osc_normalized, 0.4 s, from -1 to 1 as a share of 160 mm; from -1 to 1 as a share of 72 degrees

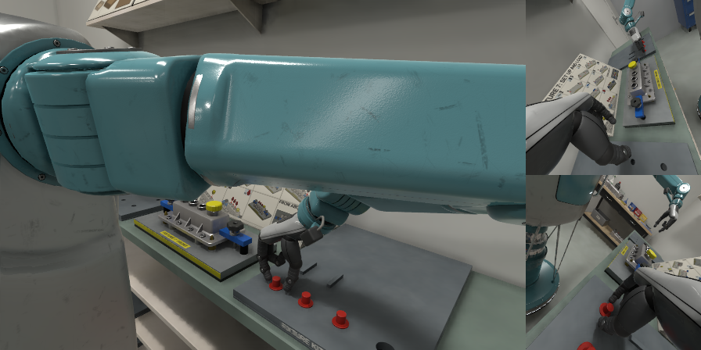R 357 -242 36, -1 0 -100, 20 98 0, 17, tips 15 23 124, 15 67 125, 6 44 74. L 492 273 174, 0 -1 -100, -40 92 0, 30, tips 15 -16 124, 15 -78 125, 7 -44 74. Base. Camera -76 -456 355, 84 49 -25, 51 -86 4

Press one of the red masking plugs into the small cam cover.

[0.000, 0.000, 0.000, 0.000, 0.000, 0.000, 0.85, -0.005, 0.031, 0.000, 0.001, -0.037, 0.001, 0.000, 0.000, 0.000, 0.000, 0.000, 0.000, 0.000, 0.000, 0.000, 0.39, 0.000, 0.000, 0.000, 0.000, 0.000, 0.000, 0.000, 0.000, 0.000, 0.000, 0.000, 0.000]
